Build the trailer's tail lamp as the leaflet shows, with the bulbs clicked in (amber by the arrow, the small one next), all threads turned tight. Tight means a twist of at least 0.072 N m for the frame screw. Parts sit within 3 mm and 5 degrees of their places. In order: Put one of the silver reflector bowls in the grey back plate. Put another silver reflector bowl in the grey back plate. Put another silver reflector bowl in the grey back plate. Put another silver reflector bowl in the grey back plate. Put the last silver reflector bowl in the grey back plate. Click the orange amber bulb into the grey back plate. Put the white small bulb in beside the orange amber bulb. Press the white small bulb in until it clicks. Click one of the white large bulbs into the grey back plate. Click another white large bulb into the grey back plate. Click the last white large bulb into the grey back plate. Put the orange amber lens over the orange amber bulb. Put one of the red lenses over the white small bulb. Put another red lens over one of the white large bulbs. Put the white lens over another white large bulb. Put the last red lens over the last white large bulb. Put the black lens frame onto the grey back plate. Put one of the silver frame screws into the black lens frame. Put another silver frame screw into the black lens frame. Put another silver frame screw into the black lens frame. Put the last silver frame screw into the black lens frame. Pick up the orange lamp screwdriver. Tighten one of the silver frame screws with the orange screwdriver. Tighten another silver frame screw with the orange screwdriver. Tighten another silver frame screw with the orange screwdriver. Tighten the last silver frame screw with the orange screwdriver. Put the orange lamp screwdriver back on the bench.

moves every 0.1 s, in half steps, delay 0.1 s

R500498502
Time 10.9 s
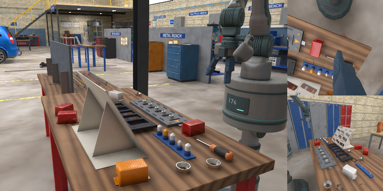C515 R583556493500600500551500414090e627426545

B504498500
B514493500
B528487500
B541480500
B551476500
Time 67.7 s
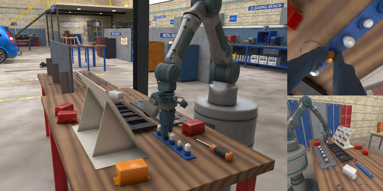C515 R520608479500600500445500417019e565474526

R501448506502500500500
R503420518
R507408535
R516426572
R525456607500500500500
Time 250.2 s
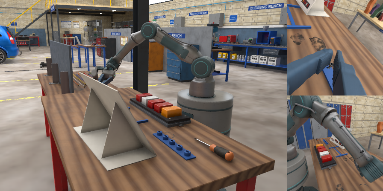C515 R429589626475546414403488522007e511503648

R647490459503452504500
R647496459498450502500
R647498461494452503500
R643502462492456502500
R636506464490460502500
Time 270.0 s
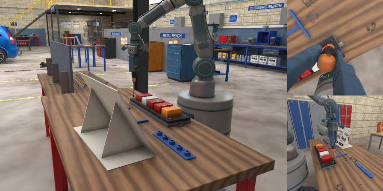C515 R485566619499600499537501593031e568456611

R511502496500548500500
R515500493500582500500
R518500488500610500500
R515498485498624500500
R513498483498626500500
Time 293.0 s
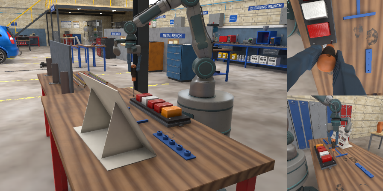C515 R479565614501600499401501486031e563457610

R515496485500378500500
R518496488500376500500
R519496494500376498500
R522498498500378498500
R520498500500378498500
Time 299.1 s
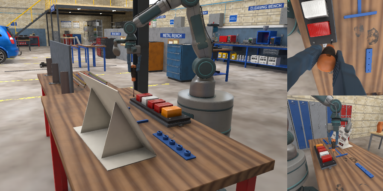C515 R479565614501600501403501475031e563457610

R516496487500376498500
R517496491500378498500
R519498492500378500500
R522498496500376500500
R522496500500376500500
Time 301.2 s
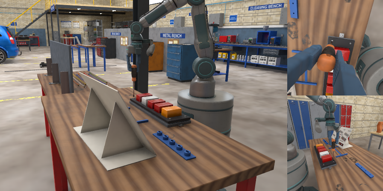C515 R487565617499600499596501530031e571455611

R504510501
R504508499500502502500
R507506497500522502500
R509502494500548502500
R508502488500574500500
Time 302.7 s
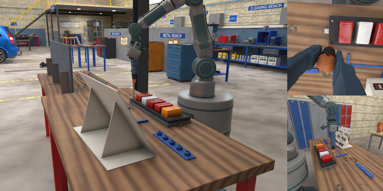C515 R485567611501600501503501400031e566456609

R492500502500570502500
R494500503500560502500
R494502503502556502500
R495502505502556500500
R495502505502556500500
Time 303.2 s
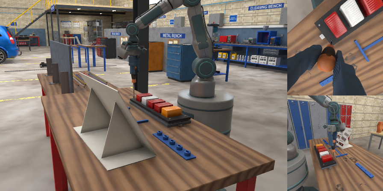C515 R482567611502600500451501413031e564457609

R495500507500558502500
R497502507502554502500
R499502506502542502500
R501502504502528500500
R501502504502522500500
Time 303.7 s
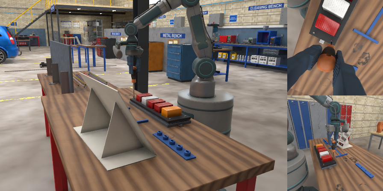C515 R481567612502600499416501445031e562457610

R502498500500498500500
hold
hold
hold
hold
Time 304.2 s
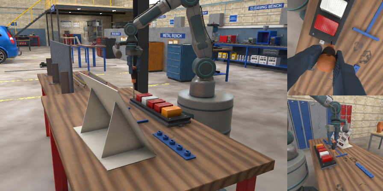C515 R480567613502600499416501446031e562457610

R502500502500514502500
R503500504500526502500
R501502506500534500500
R501502506500534500500
R503502504500524500500
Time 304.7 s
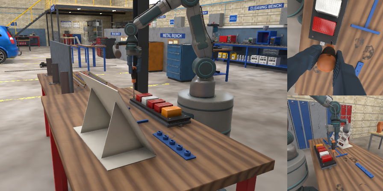C515 R480567613502600498408501461031e562457610

hold
hold
hold
R502476500502490500500
R506452497500474500500
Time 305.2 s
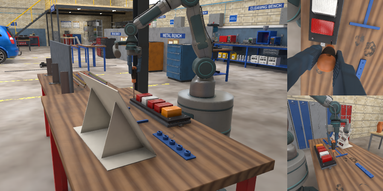C515 R480567614501600498406501467031e562457610

R516432477500442500500
R531436451498414500500
R540454431500396502500
R544474424498392502500
R544490422498390500500
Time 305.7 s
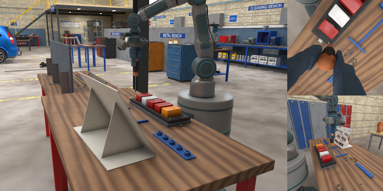C515 R486554604501600500445500417031e572455609

R542494425498390498500
R541496429498390498500
R540496431496390501500
R538498434496390501500
R538498434498390500500
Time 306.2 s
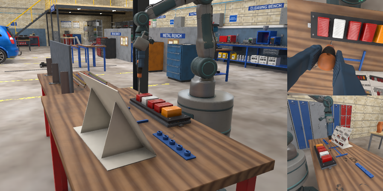C515 R495553585500600499537499407031e580454607

R537498436498390500500
R537498436498390500500
R537498438498390500500
R537498438498390500500
R537498438498390500500
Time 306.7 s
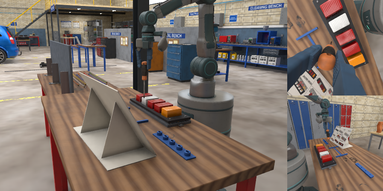C515 R504554569501600499598499479031e584454607

R535498436498392502500
R537498436498392502500
R537498436498390500500
R538498434498390500500
R538498432498390502500
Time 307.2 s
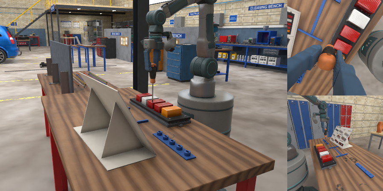C515 R514554551501600499566500575031e584454605

R539498429498390502500
R543500429500390502500
R544502422500390500500
R546508420498394500500
R540518431498406500500
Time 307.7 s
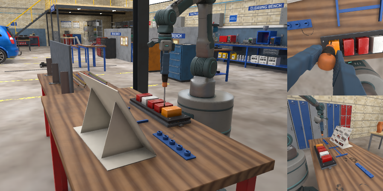C515 R523554534500600500485500599031e582454601

R531530449498422500500
R517534472498448500500
R506532491498470500500
R500518502498488500500
hold
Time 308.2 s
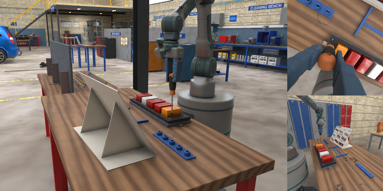C515 R528562525500600499439501579031e578455594

hold
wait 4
R501498504
hold
hold
R501496504
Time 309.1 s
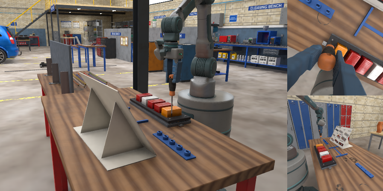C515 R528562525500600499439501579031e578455594

hold
hold
R494502499
R489506496
R489508496
R496506499
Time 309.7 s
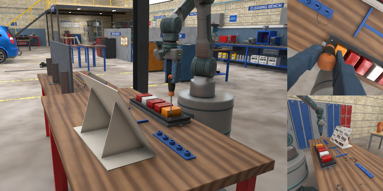C515 R526563525500600499439501579031e577456593

R500506502
R503508504500504500500
R505506507500522500500
R508502511498548500500
R515500513498582502500
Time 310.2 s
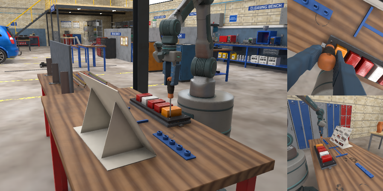C515 R527565525500600499447501585031e577456593

R519500513500610500500
R522500508500624500500
R521498504500626498500
R520498498500626498500
R519498494500626498500
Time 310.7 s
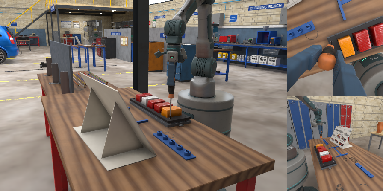C515 R531566527498600499531501595031e579455595

R518498488500626500500
R515498485500626500500
R510498480498626498500
R504498479496626499500
R498498480496626501500
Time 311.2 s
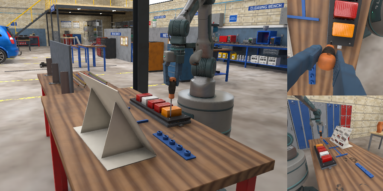C515 R534566523499600503599501516031e579456592

R494500481496626501500
R489500484496626501500
R486500489496626503500
R482500493496626503500
R481500498498626502500
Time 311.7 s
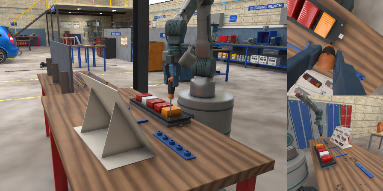C515 R533566518503600503558501419031e575457587

R480500502498626502500
R481500506501626504500
R482500512501626504500
R483500518501626504500
R488500521500626502500
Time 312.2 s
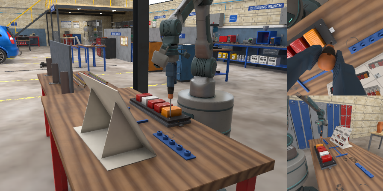C515 R528566518504600499453501412031e574457587

R490500522502626502500
R494500523502626502500
R498500523504622499500
R502500520504600499500
R505500515504572499500
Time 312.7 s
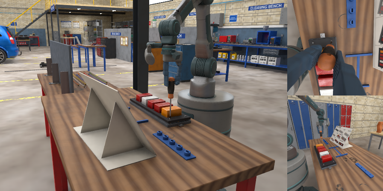C515 R526566522501600496400501502031e576456591

R504500511502538500500
R503500507502514500500
hold
hold
R500494498
